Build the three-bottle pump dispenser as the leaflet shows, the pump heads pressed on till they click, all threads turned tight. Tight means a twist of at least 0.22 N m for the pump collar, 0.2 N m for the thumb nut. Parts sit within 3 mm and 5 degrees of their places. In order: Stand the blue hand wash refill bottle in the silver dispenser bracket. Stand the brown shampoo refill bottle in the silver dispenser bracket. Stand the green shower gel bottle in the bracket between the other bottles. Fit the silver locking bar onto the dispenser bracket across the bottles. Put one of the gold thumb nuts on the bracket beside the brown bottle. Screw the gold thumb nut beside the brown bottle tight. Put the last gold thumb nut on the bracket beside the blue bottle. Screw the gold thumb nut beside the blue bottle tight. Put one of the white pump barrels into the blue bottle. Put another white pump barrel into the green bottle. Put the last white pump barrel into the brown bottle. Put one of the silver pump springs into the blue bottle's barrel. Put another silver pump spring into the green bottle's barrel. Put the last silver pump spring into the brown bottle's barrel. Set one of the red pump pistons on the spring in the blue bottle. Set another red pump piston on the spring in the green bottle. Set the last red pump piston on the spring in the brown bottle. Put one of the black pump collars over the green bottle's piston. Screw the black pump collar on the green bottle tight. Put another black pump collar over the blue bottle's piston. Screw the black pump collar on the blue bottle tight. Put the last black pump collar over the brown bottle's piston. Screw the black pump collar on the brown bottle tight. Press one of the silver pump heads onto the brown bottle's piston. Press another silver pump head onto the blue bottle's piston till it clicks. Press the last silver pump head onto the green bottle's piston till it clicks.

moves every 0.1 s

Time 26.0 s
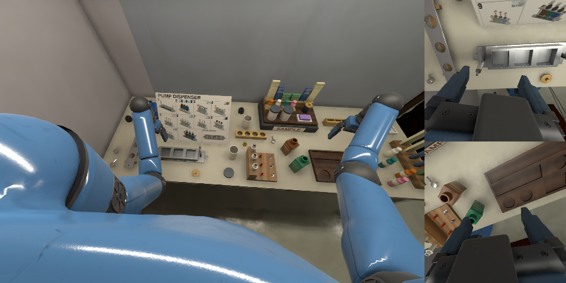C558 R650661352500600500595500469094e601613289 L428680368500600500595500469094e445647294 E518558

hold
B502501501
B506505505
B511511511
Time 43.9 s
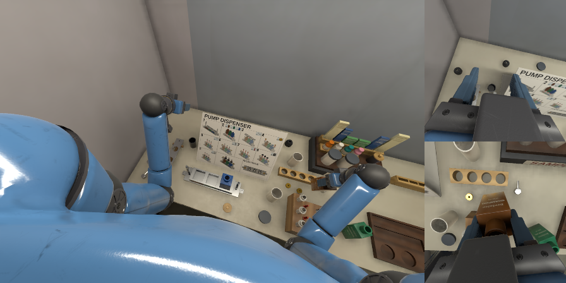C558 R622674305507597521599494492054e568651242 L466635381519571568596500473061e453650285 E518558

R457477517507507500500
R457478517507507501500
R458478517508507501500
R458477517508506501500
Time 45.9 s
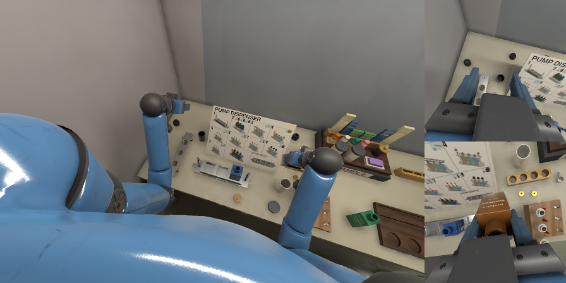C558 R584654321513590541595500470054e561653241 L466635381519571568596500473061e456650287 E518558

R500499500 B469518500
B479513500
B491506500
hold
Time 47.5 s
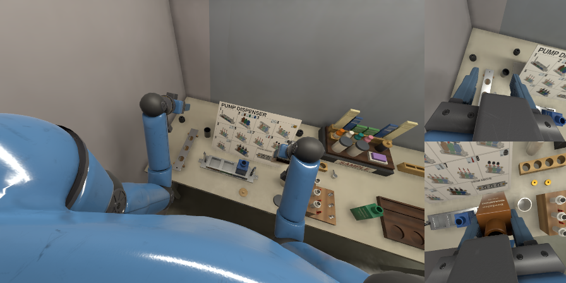C558 R573657329511593535595500469054e558652245 L466635381519571568596500473061e453650285 E518558

R463512530494500502500
R462512529494500502500
R460511526495500503500
R458511523495500503500
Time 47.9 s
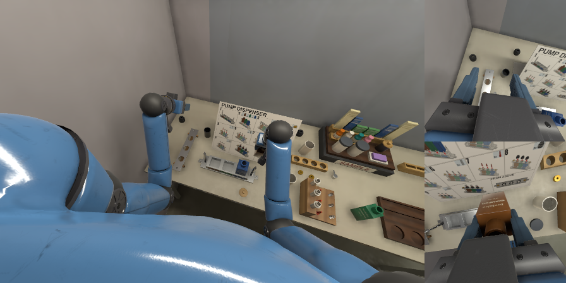C558 R555662341508596526595500469054e554649257 L466635381519571568596500473061e453650285 E518558

R456511519494500502500
R454511515494500502500
R453511511495500502500
R453512507495500503500
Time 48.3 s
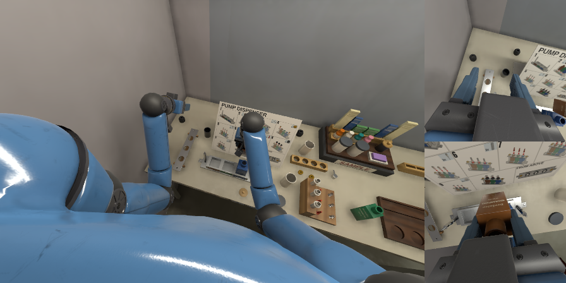C558 R535668348506598517595499469054e548645266 L466635381519571568596500473061e453650285 E518558

R452512502494500503500
R452513497494500502500
R453516496494500502500
R456521496494500503500
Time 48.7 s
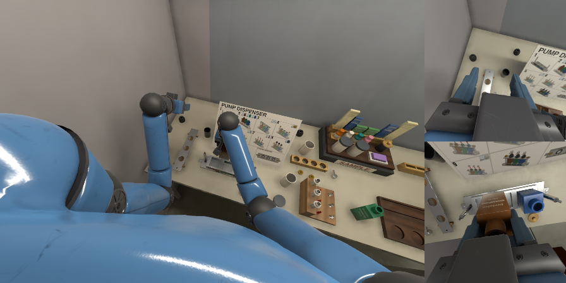C558 R514675347503600508595499469054e540641271 L466635381519571568596500473061e453650285 E518558

R465527496494500503500
R474531497495500502500
R486527498496500502500
R495519499
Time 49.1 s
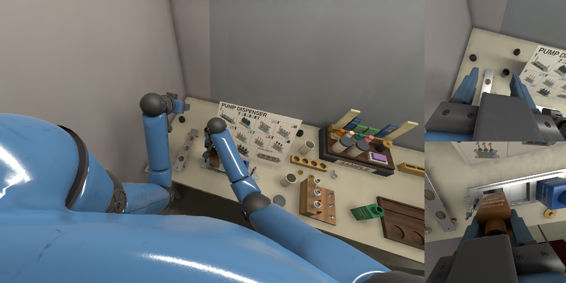C558 R505687346501600500595500468054e536639273 L466635381519571568596500473061e453650285 E518558

R499510500
R500503499
hold
hold
hold
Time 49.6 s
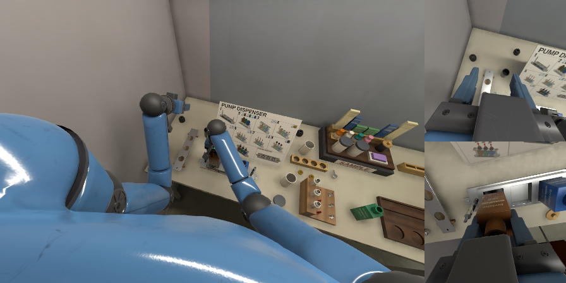C558 R504689346500600501595500469054e536639273 L466635381519571568596500473061e453650285 E518558

hold
R501503501499499500500
R501506502
R500507501
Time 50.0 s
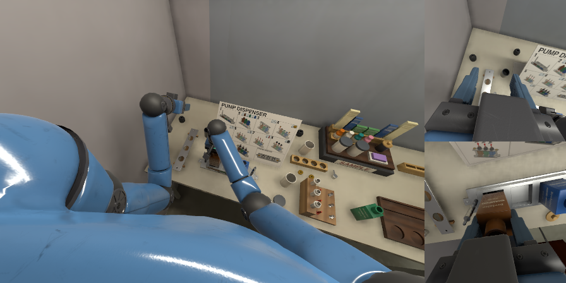C558 R504691346500600500595500469054e536639273 L466635381519571568596500473061e453650285 E518558

R500508500
R500511499
R500513500
R500516500
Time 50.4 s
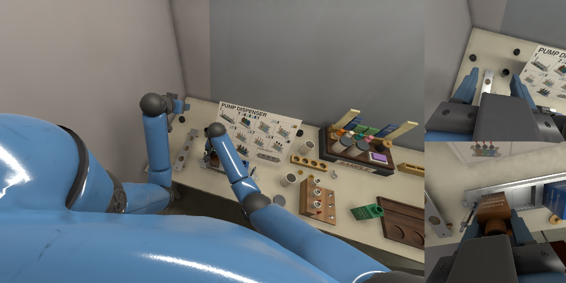C558 R504696346500600500595500469054e536639273 L466635381519571568596500473061e453650285 E518558

R500517500
R500511499
hold
R500500500
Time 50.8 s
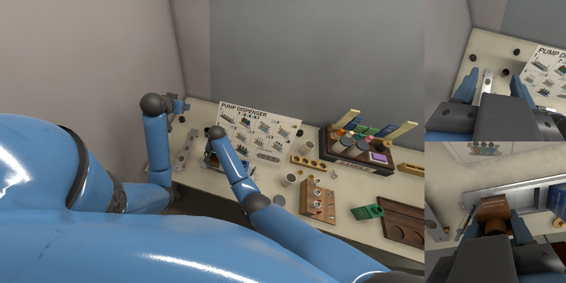C558 R504700346500600500595500469054e536639273 L466635381519571568596500473061e453650285 E518558

hold
R500500500500500500510
R500500500500500500508
hold
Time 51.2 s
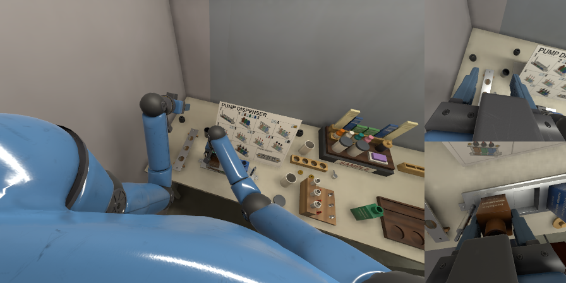C558 R505700346500600500595500469063e536639273 L466635381519571568596500473061e453650285 E518558

hold
R500497500
R500484500
R500469500
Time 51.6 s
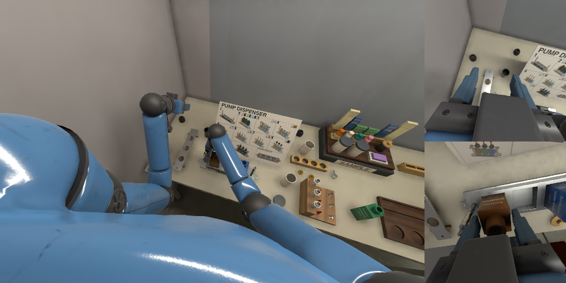C558 R504695346500600500595500469062e536639273 L466635381519571568596500473061e453650285 E518558

R503457499501503500500
R507450498502506501515
R515450496506508503500
R524454494511508505500
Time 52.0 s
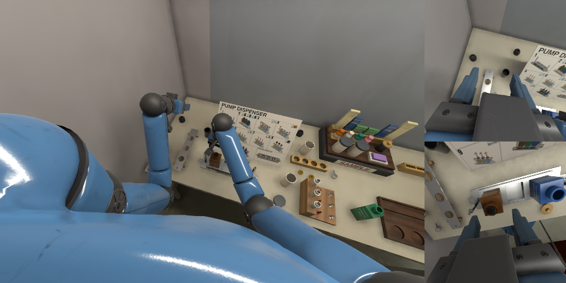C558 R509674345497600508592506461070e538640271 L466635381519571568596500473061e453650285 E518558

R535465490512508505500
R543475487511508504500
R549487484508508502500
R551496483505508500500
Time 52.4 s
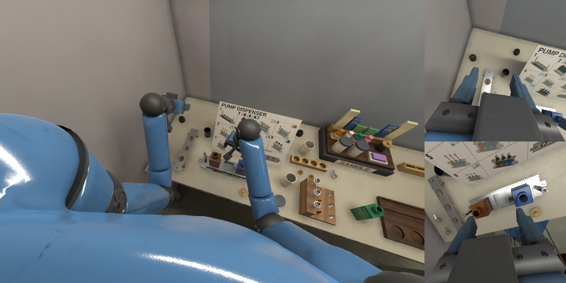C558 R528665340494597523586517452077e547647260 L466635381519571568596500473061e453650285 E518558

R552503482503508499500
R553506482501508498500
R553507481500508497500
R552507481499508497500
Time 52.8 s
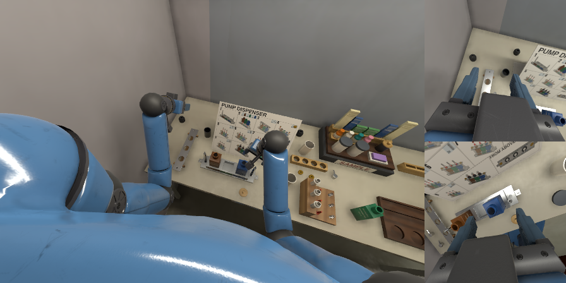C558 R551667331499597525580516443077e554651249 L466635381519571568596500473061e453650285 E518558

R552508481498508498500
R552508481498508498500
R552507481498508497500
R553507481498508497500
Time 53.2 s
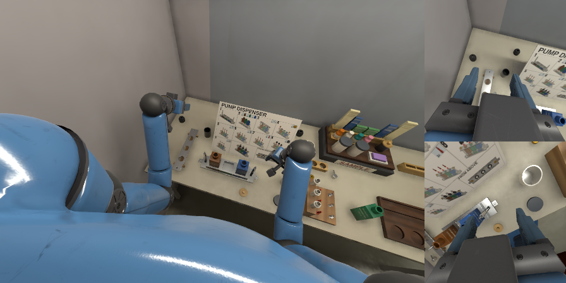C558 R574670323504597523573512433077e557652242 L466635381519571568596500473061e453650285 E518558

R552507480497508498500
R552507480497508499500
R552508480496508499500
R552508480496508499500
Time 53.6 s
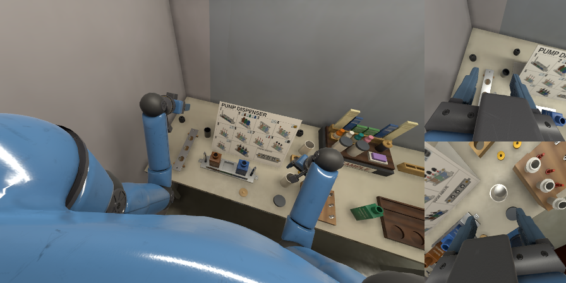C558 R597673314508598517565508424077e560652240 L466635381519571568596500473061e453650285 E518558

R552507481496508499500
R552507481496508499500
R552507480496508500500
R552507480496508501500
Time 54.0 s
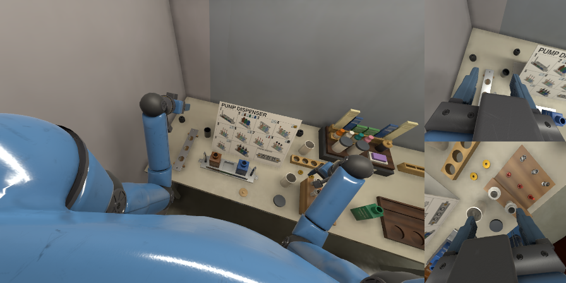C558 R619676306509599511555504417077e566651243 L466635381519571568596500473061e453650285 E518558

R552507480496508502500
R551507481496507502500
R551507481496507503500
R551507480495508504500
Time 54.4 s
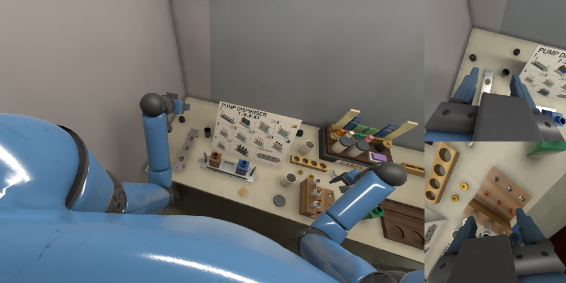C558 R641679297504600504545502411077e578648247 L466635381519571568596500473061e453650285 E518558

R550506480496508504500
R550506480497508503500
R551506481498508502500
R551506482499507501500
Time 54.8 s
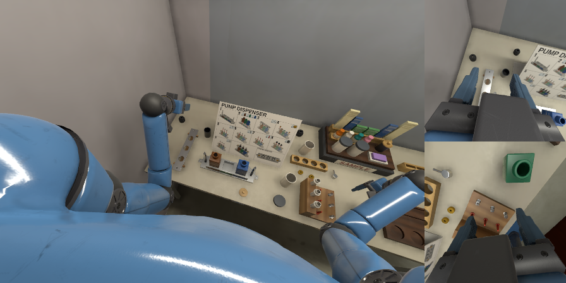C558 R664682288499600500534500406077e594642251 L466635381519571568596500473061e453650285 E518558

R548506482500507500500
R544506483500507499500
R535504488500505499500
R524502492500503499500
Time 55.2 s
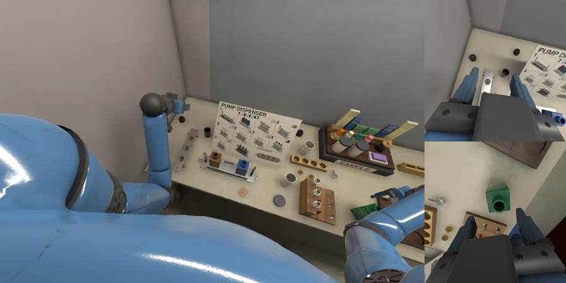C558 R681684282499600500526500403077e607633251 L465635381519571568596500473061e453650285 E518558

R511501496500502499500
R503500499
hold
hold
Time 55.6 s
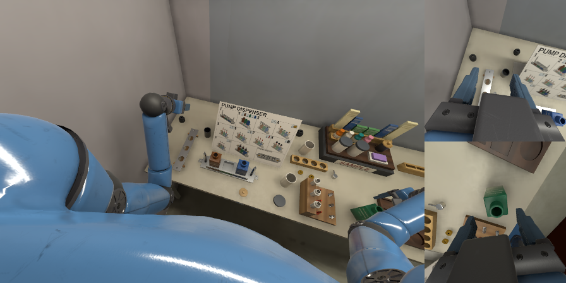C558 R683685281500600500525500403077e609632251 L466635381519571568596500473061e453650285 E518558

R500508499500502499500
R501518497500504499500
R500522497500503500500
R500521499
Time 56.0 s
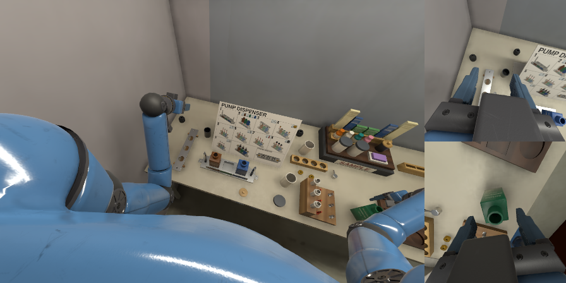C558 R683692280500600500521500402077e609633251 L466635381519571568596500473061e453650285 E518558

R500523500
R500524500
R500519500
R500513500500500500472
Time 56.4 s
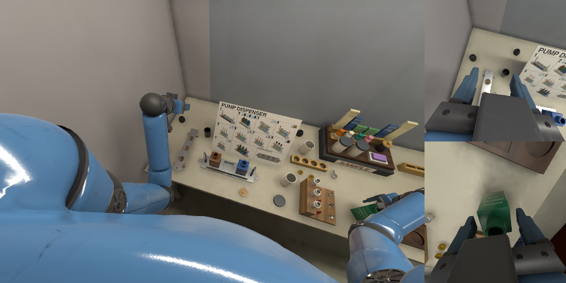C558 R683701280500600500521500402077e609632251 L466635381519571568596500473061e453650285 E518558

R500507500
R500503500
hold
hold
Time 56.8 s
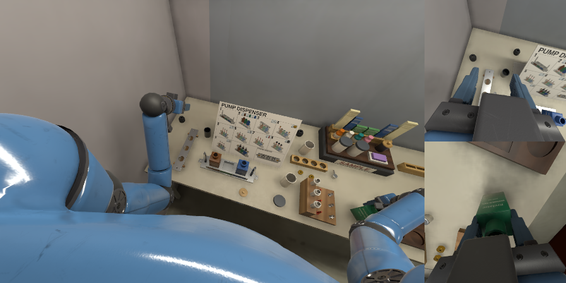C558 R683703281500600500521500402054e610631251 L466635381519571568596500473061e453650285 E518558

hold
hold
R500499500500500500492
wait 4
R499499499
hold
hold
hold
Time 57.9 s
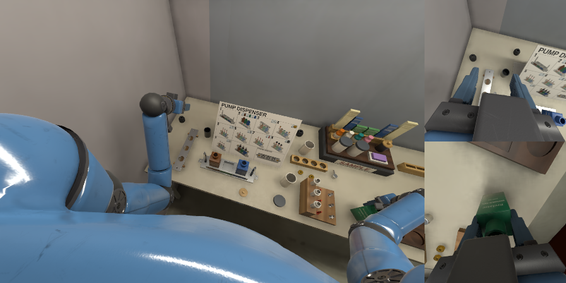C558 R683703280500600500521500402053e609632251 L466635381519571568596500473061e453650285 E518558

R497486504
R493472509500499500500
R482465514500496500500
R472463517500493500500
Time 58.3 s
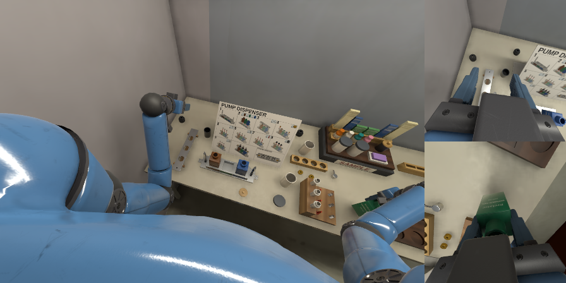C558 R677691285501600500525500403053e605634251 L465635381519571568596500473061e453650285 E518558

R464466518500492500500
R461469519501492499500
R460471518503491496500
R459473518504491494500
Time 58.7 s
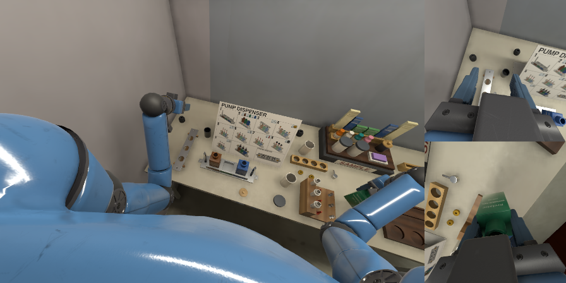C558 R661677293506600503537501407053e594641251 L466635381519571568596500473061e453650285 E518558

R459474518506492492500
R459474518507492490500
R458474519508491490500
R457475519508491491500
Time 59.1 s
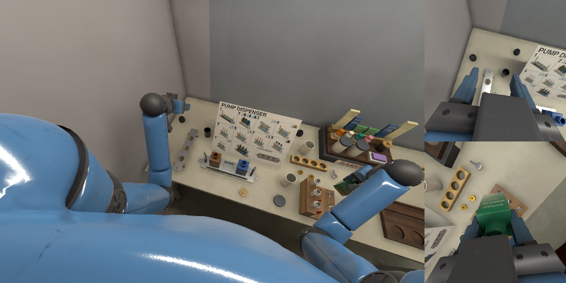C558 R642666301519597515549504413053e579648248 L466635381519571568596500473061e453650285 E518558

R456477519508492493500
R456479519508492495500
R454482519507491496500
R452485519506491497500
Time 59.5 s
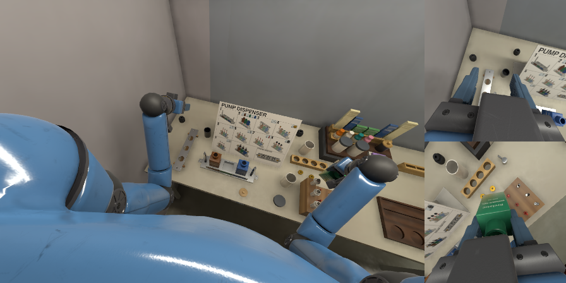C558 R622657309524593528560508421053e569651244 L466635381519571568596500473061e453650285 E518558

R451487519506491498500
R451490519506491500500
R450494519504491501500
R449496519503490502500
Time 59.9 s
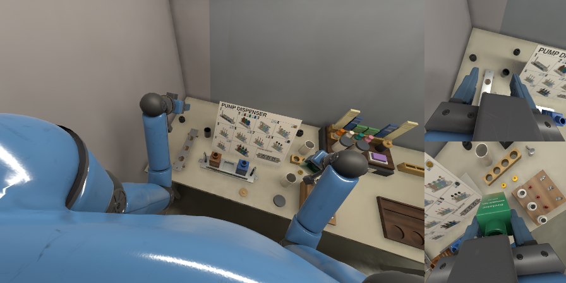C558 R600653317521590538570513430053e562652241 L466635381519571568596500473061e453650285 E518558

R448499518502490503500
R448502517502491504500
R447504517500491504500
R447505517498491504500
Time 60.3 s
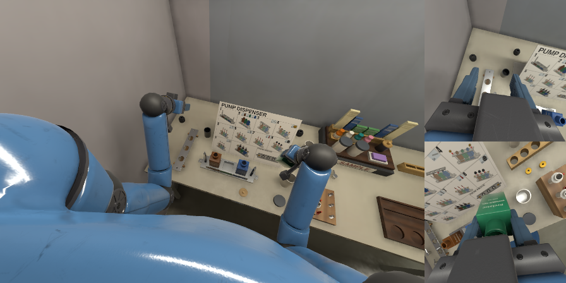C558 R577654325511591540578517440053e558652241 L466635381519571568596500473061e453650285 E518558

R448505517499491504500
R448505517499491504500
R448505516499491503500
R448506516498491503500
